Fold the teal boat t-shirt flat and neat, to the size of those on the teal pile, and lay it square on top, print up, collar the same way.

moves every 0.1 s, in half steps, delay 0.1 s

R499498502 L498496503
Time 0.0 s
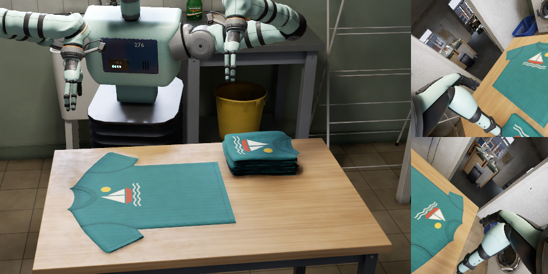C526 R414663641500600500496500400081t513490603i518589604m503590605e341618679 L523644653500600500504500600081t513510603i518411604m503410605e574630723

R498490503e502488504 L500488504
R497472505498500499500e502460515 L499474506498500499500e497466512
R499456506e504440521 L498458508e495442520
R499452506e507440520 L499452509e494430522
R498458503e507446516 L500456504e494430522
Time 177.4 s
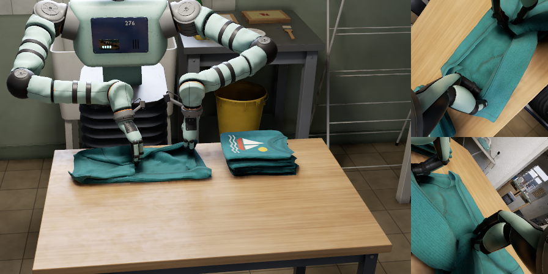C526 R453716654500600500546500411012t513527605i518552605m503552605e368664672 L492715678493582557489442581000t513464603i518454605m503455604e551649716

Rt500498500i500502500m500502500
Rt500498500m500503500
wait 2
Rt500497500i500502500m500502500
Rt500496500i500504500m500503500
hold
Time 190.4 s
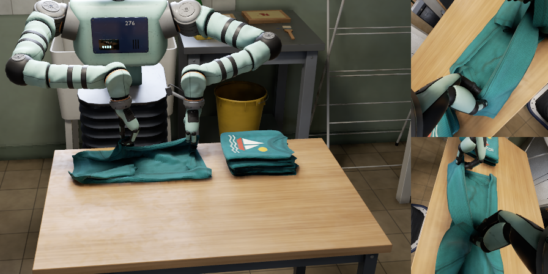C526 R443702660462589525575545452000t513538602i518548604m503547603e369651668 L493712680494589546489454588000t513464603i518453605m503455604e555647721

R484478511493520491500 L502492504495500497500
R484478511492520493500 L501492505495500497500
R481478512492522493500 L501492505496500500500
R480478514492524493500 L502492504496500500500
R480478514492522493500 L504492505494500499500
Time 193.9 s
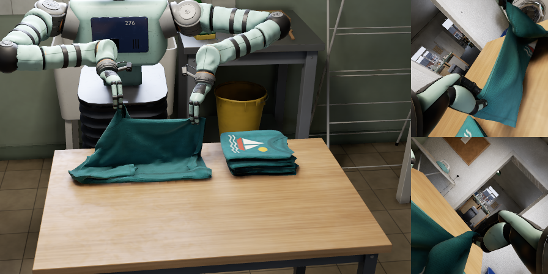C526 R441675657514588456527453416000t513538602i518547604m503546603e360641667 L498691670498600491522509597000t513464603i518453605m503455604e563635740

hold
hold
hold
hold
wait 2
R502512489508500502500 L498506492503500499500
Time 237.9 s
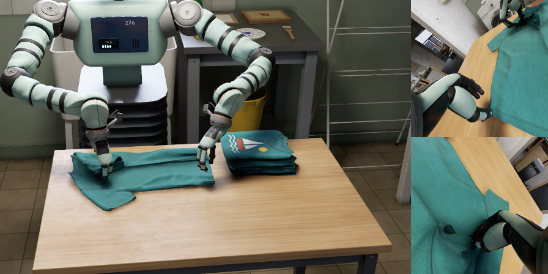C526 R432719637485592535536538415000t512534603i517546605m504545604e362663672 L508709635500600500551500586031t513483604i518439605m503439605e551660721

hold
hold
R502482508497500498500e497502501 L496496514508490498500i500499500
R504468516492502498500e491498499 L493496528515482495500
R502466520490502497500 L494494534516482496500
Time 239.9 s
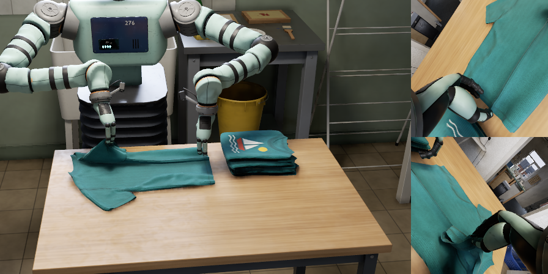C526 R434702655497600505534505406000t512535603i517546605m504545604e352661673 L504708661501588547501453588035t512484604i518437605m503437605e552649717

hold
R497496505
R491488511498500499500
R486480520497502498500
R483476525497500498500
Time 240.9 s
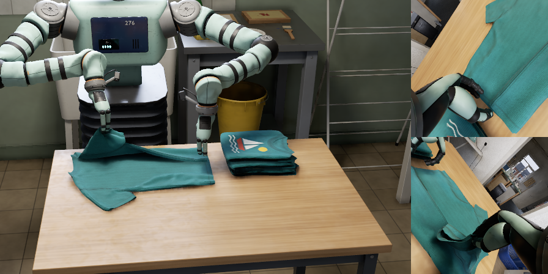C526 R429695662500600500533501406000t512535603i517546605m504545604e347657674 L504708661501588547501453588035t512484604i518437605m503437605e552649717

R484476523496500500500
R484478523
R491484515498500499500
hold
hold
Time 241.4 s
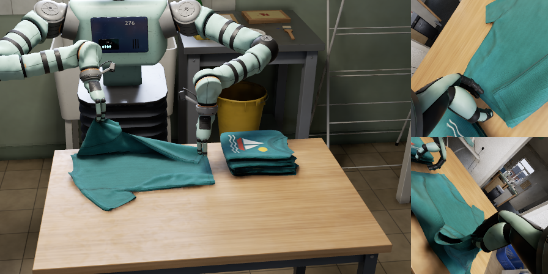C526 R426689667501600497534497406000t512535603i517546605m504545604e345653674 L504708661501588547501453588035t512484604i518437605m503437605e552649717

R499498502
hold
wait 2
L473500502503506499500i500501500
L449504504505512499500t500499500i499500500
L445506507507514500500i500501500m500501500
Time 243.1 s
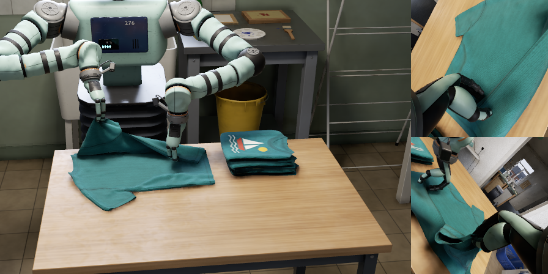C526 R426689667501600497534497406000t512535603i517546605m504545604e345653674 L483716664509585552514447584030t512482604i518439605m503439605e541655706

L495514509t500498500i500502500m500502500
L497510505t501495500i500503500
Lt500498500i500502500
L499500502t500498500i500501500
L501500503t500494498i500505499m500503499
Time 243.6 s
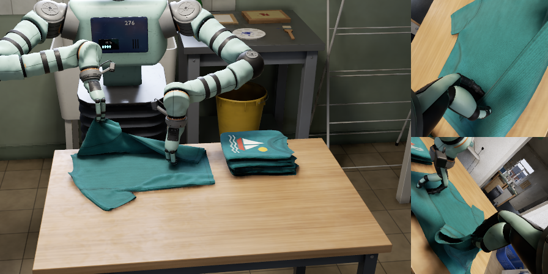C526 R426689667501600497534497406000t512535603i517546605m504545604e345653674 L482719665509585552514447584025t513479604i518441605m503441605e541658706

L501500503t500497500i500504500m500505500
L499500502t500497500i500502500m500501500
L499500502t500502501m500501501
L499500502t500498500i500504500m500505500
L498500503t500497500m500505500
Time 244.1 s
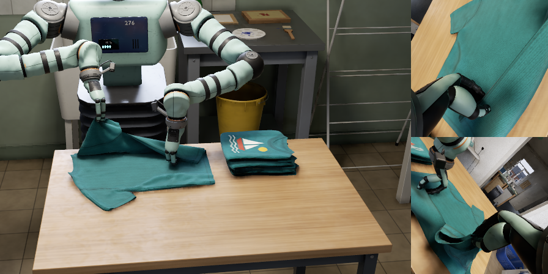C526 R426689667501600497534497406000t512535603i517546605m504545604e345653674 L482720665509585552514447584020t513476604i518444605m503444605e540658707

L498500503t500496500m500505500
Lt500499500i500501500m500501500
Lt500494498i500504499m500502499
L501498503t501488496i499508497m500505498
Lt501485495i499510497m500506498
L499498502t501489496
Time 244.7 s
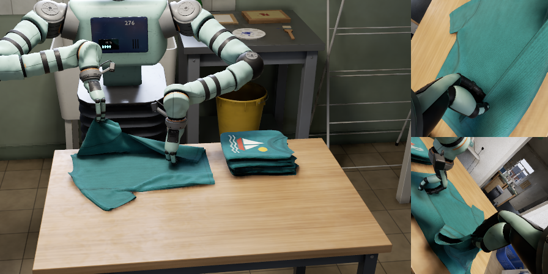C526 R426689667501600497534497406000t512535603i517546605m504545604e345653674 L482720666509585552514447584006t513469603i518452604m503450604e540659707

hold
Lt501493498i500507498m500502500
hold
Lt501492497i500508497
Lt501491497i500509497m501503499
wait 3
L502488508492496502500t501490496i499509496
L505478515485494502500
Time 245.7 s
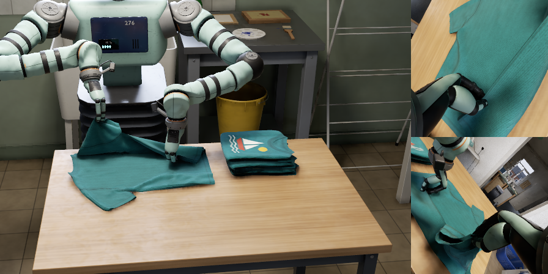C526 R426689667501600497534497406000t512535603i517546605m504545604e345653674 L482721665509585552514447584000t514464602i518453605m504455604e540659707

L508474518480492502500
L508474518480492502500
L506474517483492501500
L506476517483492501500
L506478517483492501500
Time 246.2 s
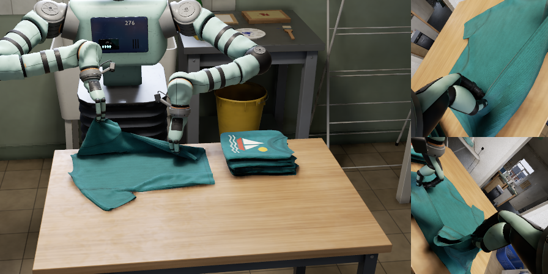C526 R426689668501600497534497406000t512535603i517546605m504545604e345653674 L484715669504593537509463592000t514464602i518453605m504455604e547656713

L506478517483492501500
L503484511488496500500
hold
hold
hold
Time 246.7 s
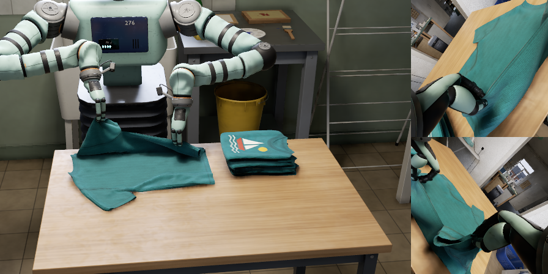C526 R426689668501600497534497406000t512535603i517546605m504545604e345653674 L485711672502597525504475597000t514464602i518453605m504455604e551655718

hold
hold
hold
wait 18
R498496503 L500496504499500502500
R497494510 L503488518493496500500
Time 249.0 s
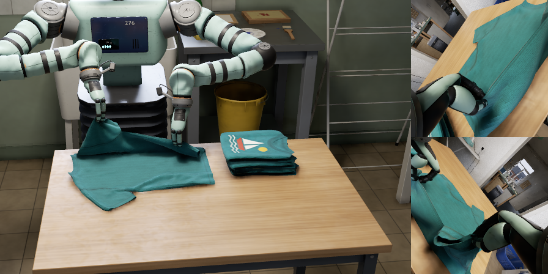C526 R426689667501600497534497406000t512535603i517546605m504545604e345653674 L485711672502597526504474597000t514464602i518453605m504455604e551655718

R494490515 L506480534487494499500
R493488516 L506480536487494499500
R495490516502500501500 L505484535488494500500
R497494510 L506486529491494499500
R497494505502500501500 L505488526493494500500
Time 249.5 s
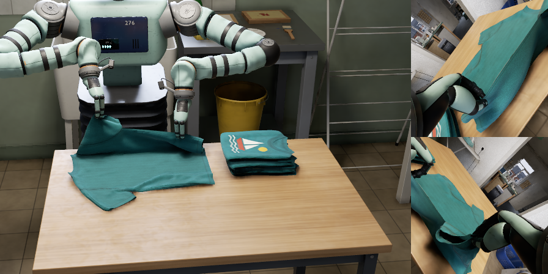C526 R424688670501600497534497406000t512535603i517546605m504545604e344651673 L486707679501599515500485599000t514464602i518453605m504455604e555653724

R497496505502500501500 L504490521495496501500
R497496505502500501500 L504492516496496500500
R498496503503500502500 L505494512498496499500
R499498502504500500500 L502496508500496500500
R500502496504500500500 L501498503
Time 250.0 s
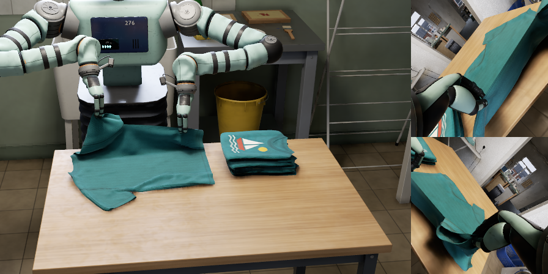C526 R424687671499600500534500406000t512535603i517546605m504545604e344650673 L488706683500599511495489599000t514464602i518453605m504455604e557652727

R501510487508502502500 L501502498503498499500
R502520478511502504500 L501506494507496500500
R502528469513502505500 L502508489509496501500
R505534461516504505500 L500510488509498501500
R505538456518506506500 L499512486511498502500
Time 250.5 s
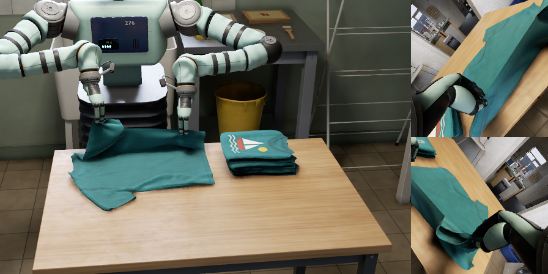C526 R424692666496600509532510406000t512535603i517546605m504545604e345652674 L488707682499599515492485599000t514464602i518453605m504455604e557652726

R504538458518504506500 L499514486511498502500
R505536461516504505500 L501512487511498502500
R504534463514504504500 L501512487512498500500
R504534465514504504500 L501514487509498501500
R504534465514504504500e522526502 L500514484509498501500
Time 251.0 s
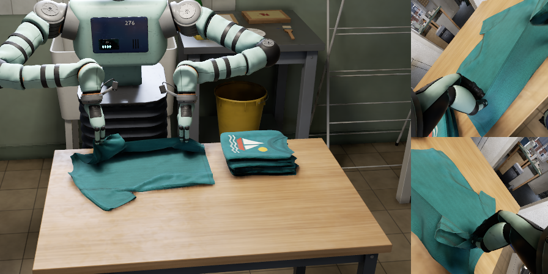C526 R426703655492596526527527408000t512534603i517546605m504545604e349657673 L489712678498597526490474596000t514464602i518453605m504455604e554654723

R503534467512504503500 L501514482511498502500
R503536467512502503500 L501516482511498502500
R504536465514502504500 L501516482509498501500
R503536464514504504500 L501518482511498502500
R502534469512504503500 L501518482511498502500
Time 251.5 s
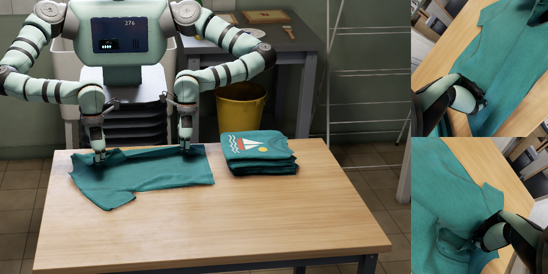C526 R427714645489591540523542412000t512534603i517546605m504545604e356663673 L489717673496593535489464593000t514464602i518453605m504455604e551656719

R501520482506502501500
L498500499
hold
hold
hold
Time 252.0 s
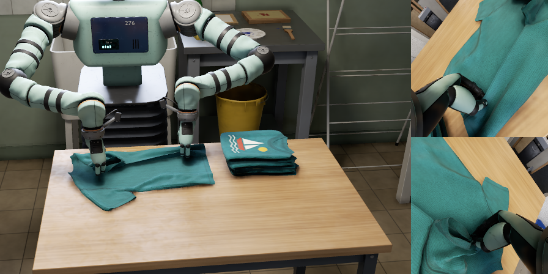C526 R428719641488588546521548415000t512534603i517546605m504545604e360664673 L489720671495592540488460591000t514464602i518453605m504455604e550657717

hold
R505478515492500498500 L500490504498500499500
R512456530486500496500 L498484511496500500500
R512450538483500497500 L497482512494502499500
R511452539484500495500 L496484511494502499500
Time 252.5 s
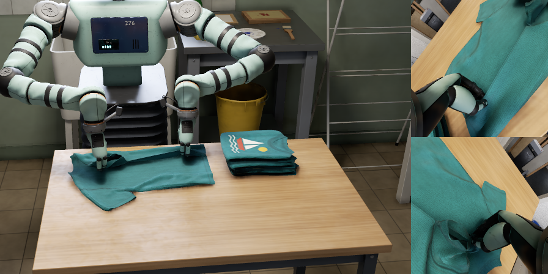C526 R429715644490591541521542412000t512534603i517546605m504545604e358663673 L489718671495592538488461592000t514464602i518453605m504455604e551656718

R507454539486500496500 L496484511496502500500
R504456540486500496500 L497484512496502500500
R502454548484500495500 L497484512494502499500
R501450554481500496500 L497484512494502499500
R500450558481500496500 L496484514493500500500
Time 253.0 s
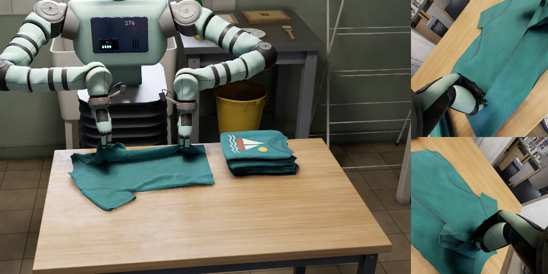C526 R432703655494596525523526406000t512534603i517546605m504545604e354657672 L489715674497594533490467594000t514464602i518453605m504455604e552655720

R497454559483500497500 L496484514493500500500
R497464547488500497500 L497488512494502499500
R498476531492500498500e507488497 L499492506
R501490510500500500500e505500499
R502504492506502501500e504508500
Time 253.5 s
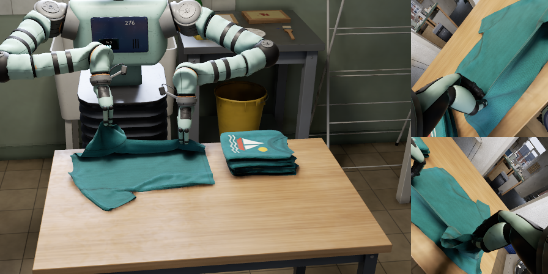C526 R432692667497599511523511403000t512534603i517546605m504545604e354650670 L488712677498596528491472596000t514464602i518453605m504455604e554653721

R503514479511504504500e503514502 L499500497503500499500
R504522470514504504500e505518503 L500502493504498500500
R504528465517504503500e507520504 L500502493504498500500
R505530461520506502500e511522504 L500502493504498500500
R505530461519506504500 L500504493504498500500
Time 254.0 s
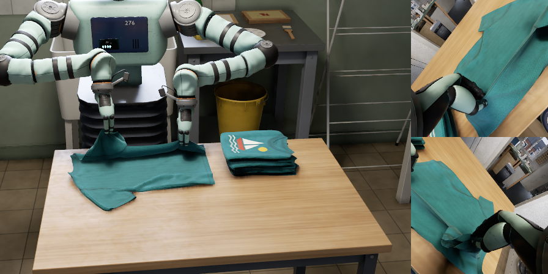C526 R433698661495597522520523405000t512534603i517546605m504545604e355653670 L489713675497595531490469595000t514464602i518453605m504455604e553654720

R505530464517506503500 L501506491506500501500
R504528465515506502500 L501504491506500501500
R503528467515504502500 L501504491504498500500
R504530470513504501500 L500508493504498500500
R502530469513504501500 L500510493506500501500
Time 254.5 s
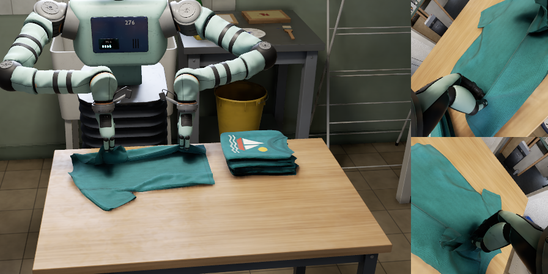C526 R435706651493591540514540410000t512534603i517546605m504545604e361658671 L489715673496593536489464593000t514464602i518453605m504455604e551654718

R501532470513504501500 L502510489506500501500
R504534470513504501500 L500510488506498501500
R504534470513506501500 L499512490507498500500
R503532472513506501500 L501514491505500499500
R500518484 L499508495503500499500
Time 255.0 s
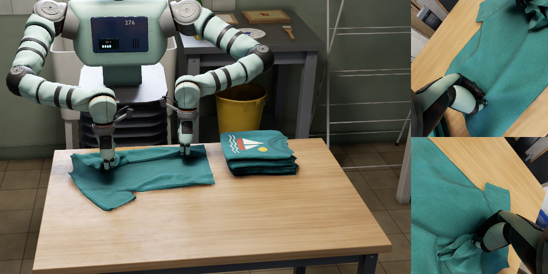C526 R436716642494584553509554416000t512534603i517546605m504545604e369662671 L489718670495591542488458590000t514464602i518453605m504455604e549656716

R499504497500500500500 L498500499
hold
R498496503
hold
hold
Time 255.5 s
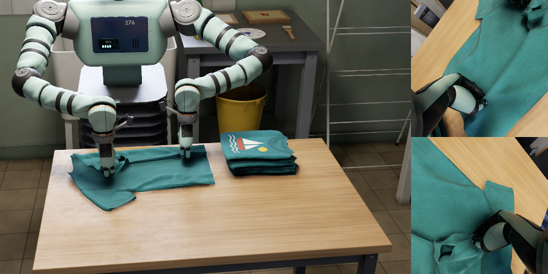C526 R436719640494583556508556418000t512534603i517546605m504545604e372663672 L490720669495590543488457589000t514464602i518453605m504455604e548657715

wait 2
Rt502511496i500491497
R497496501497500501500t501504498i500496498m500500499
R498496499496500500500t501495501i501504500m499505501
R498494499494500499500t500495501
R498494499491500499500t500488501i500510500m499510501
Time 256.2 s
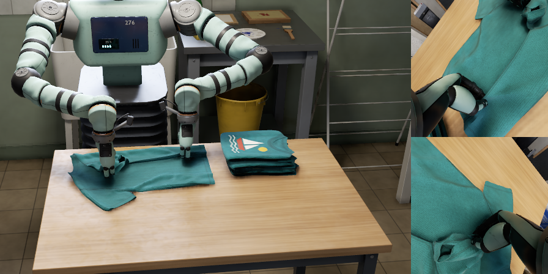C526 R436719639494584554508555417002t513533603i518547605m504548605e371663672 L490720669495590543488457589000t514464602i518453605m504455604e548657715

R499496497491500499500t500494501i500504501m500504501
R499496495489500498500t500492500i500507500m500507500
R500494493487498499500t500498500i500502500m500502500
R501494491483498497500t500493500i500507500m500507500
R502492489480498498500t500498500i500502500m500501500
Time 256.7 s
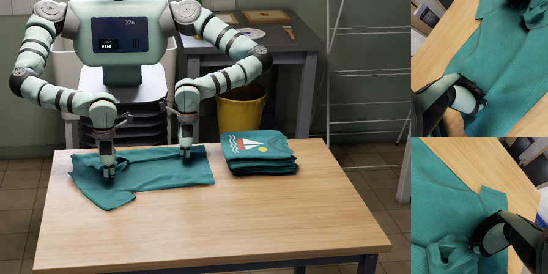C526 R436718637494589545509545411020t512523604i518556605m503556605e369663672 L490720669495590543488457589000t514464602i518453605m504455604e548657715

R501490491480496498500t500493500i500506500m500506500
R499488495480496498500t500498500i500501500m500501500
R497480501479496497500t500493500i500507500m500507500
R498470503479494497500t500498500i500502500m500502500
R495464504483492497500t500493500i500507500m500507500
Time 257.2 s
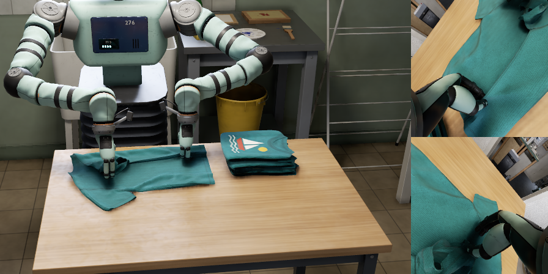C526 R437715635496596526514526404033t512517604i518562605m503562606e365663672 L490720669495590543488457589000t514464602i518453605m504455604e548657715

R492460505485492498500
R491460507489494498500
R493466512494494499500
R490470520
R487472525498496499500
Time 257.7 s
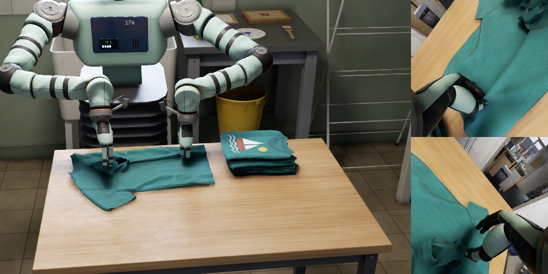C526 R435706636496599515520515403044t512511604i518568605m503568606e360660672 L490720669495590543488457589000t514464602i518453605m504455604e548657715

R486474531498496499500
R487476534500496500500
R491484523
hold
hold
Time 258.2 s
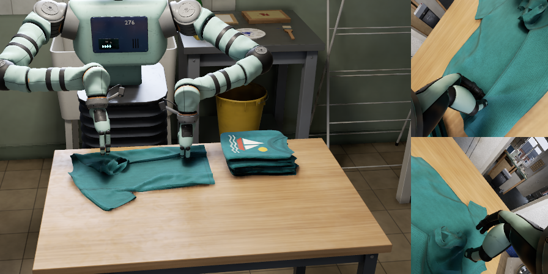C526 R432701643496599514523514404044t512511604i518568605m503568606e354657672 L489720669495590543488457589000t514464602i518453605m504455604e548657715

hold
hold
hold
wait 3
R492498505497492498500
R487498506495482497500t501499500i500501500m500501500 L500496500497500501500t500494498i499507498m500501500
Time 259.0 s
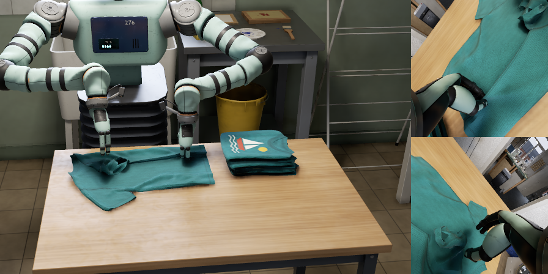C526 R432701643496599514524514404044t512511604i518568605m503568606e355657672 L490720669495590543488457589000t514464602i518453605m504455604e548657715

R486498508495480497500 L499496497493500500500t500502501i500500499m499496501
R486498508495482497500t500498500i500502500m500502500 L499496497491500499500t499508502i500497500m499494501
R489498507495482497500 L500496496492500498500t499513502i500491500m499489501
R489500507495482497500t500498500 L500496493489500498500t499509502i500495501m500496501
R490502506495482497500i500501500 L500498493487500499500t500509501i500492501m500493501
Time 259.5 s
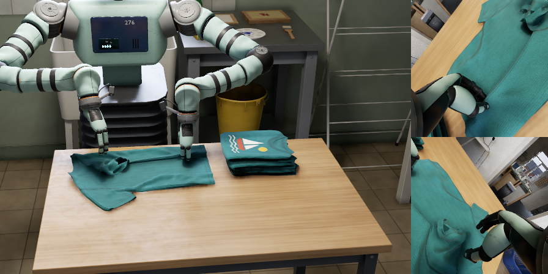C526 R429701644497600508542508409048t513509604i518569605m503570606e347659675 L490720667496593537488463592012t513472604i518448605m503448605e549657716

R488502505495484497500i500501500m500501500 L501498491485500498500t500502500i500498500m500498500
R489500507495484497500t500499500 L501496487481500496500t500506500i500493500m500493500
R491502507495486497500t500499500i500502500m500502500 L503496483479500497500t500500499i500499500m500499500
R492504505497486498500 L500496484479500497500t500506500i500495500m500495500
R492504505497488498500t500498500 L500496484479500497500t500502500i500499500m500499500
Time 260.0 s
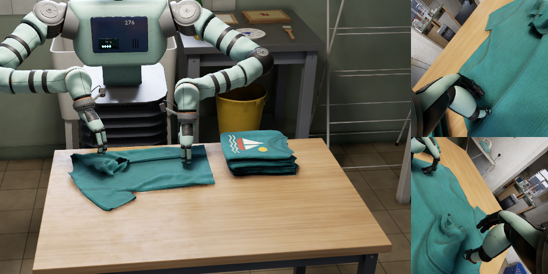C526 R427703645499600502555503417050t513508604i518571605m503571606e341661678 L491720662498598521487479597024t512478605i518442605m503442606e550659718

R492504505497490498500 L499490483479502499500t500507500i500494500m500493500
R494502506497490498500i500501500m500501500 L498484485479506499500t500502500i500499500m500498500
R494502506498490499500 L497480489480508498500t500506500i500494500m500494500
R495504504498492499500t500499500i500502500m500502500 L492476493483510497500t500501500i500499500m500499500
R495506504498494499500 L488478497488514497500t500503500i500497500m500497500
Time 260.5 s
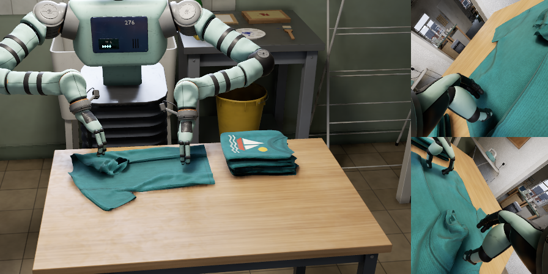C526 R425704646500600500564500423053t512506604i518572605m503572606e337662680 L490716657500600502492498600035t512484605i518437605m503436606e550661721

R498506503498496499500t500498500 L480482502491520499500t501500500i500501500m500501500
R498504503498496499500 L467482504491524499500
R498504503 L457482505492526502500t500497500i500503500m500503500
R500506504 L450484505493528503500t500495500m500501500
R501508503 L445486507495530501500t500491498i500505499m500503499
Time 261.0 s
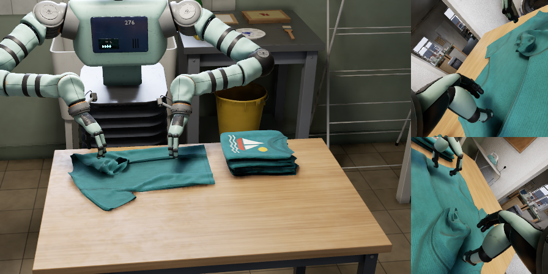C526 R424707646500600498566499425056t512505604i518574605m503574606e336663682 L482712657500600493513507599034t513484605i518438605m503437606e550661720

R503510502 L445490507495532501500t500499500i500501500m500501500
R503514502 L449494507495530501500t500496499i500503499m500503499
R503514502 L448496509493528503500t500501500i500501500m500502500
R504516505 L447500510492530505500t500497500i500504500m500505500
R504516505 L444506511494532506500
